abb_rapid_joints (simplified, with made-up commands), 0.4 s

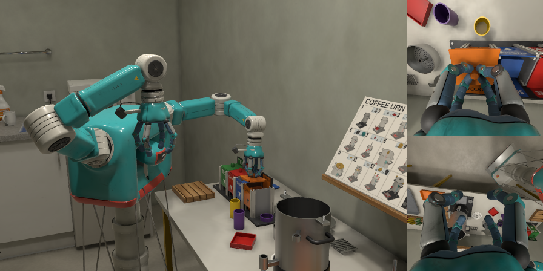R joints 110 99 -69 111 125 -114 -45, 312 -393 478, 0 0 -100, 0 100 0, 60, tips 0 -37 123, 36 0 123, 0 36 123, -36 0 123. L joints 73 71 -74 106 -83 77 -138, 444 289 184, -2 -12 -99, -99 14 1, 12, tips 0 11 123, 13 0 122, 0 -14 123, -13 0 123. Torso joints 453. Base. Camera 769 -1400 784, -29 92 -24, 95 30 -2
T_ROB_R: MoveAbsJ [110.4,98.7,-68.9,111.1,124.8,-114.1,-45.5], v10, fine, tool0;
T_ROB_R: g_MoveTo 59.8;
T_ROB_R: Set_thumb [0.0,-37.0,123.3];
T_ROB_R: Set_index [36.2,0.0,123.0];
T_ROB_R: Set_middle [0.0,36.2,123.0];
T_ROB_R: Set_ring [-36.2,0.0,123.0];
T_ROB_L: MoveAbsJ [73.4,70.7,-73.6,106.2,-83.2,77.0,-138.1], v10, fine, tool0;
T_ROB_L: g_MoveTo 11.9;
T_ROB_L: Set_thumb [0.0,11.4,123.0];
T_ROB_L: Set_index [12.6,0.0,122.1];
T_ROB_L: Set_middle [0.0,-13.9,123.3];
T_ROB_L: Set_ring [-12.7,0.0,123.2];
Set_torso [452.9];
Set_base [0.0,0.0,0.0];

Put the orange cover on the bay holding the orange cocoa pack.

T_ROB_R: g_MoveTo 59.5;
T_ROB_R: Set_thumb [0.0,-36.7,123.6];
T_ROB_R: Set_index [36.5,0.0,123.1];
T_ROB_R: Set_middle [0.0,36.5,123.1];
T_ROB_R: Set_ring [-36.5,0.0,123.1];
T_ROB_L: MoveAbsJ [72.0,70.4,-74.2,103.5,-85.1,75.6,-141.3], v60, fine, tool0;
T_ROB_L: g_MoveTo 0.0;
T_ROB_L: Set_thumb [-2.0,-3.6,114.0];
T_ROB_L: Set_index [-4.3,-2.0,112.2];
T_ROB_L: Set_middle [-5.0,12.1,106.4];
T_ROB_L: Set_ring [15.0,-2.0,104.3];
Set_base [-0.2,0.0,0.0];
